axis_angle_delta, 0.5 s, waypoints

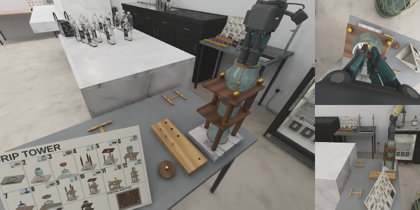R 452 -470 1196, 0 -2 -100, 44 90 -1, 10. Camera 480 78 1382, 39 -67 -64, -87 -50 0

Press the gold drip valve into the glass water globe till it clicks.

position: 0.1 0.0 -1.3; gripper: 0.0
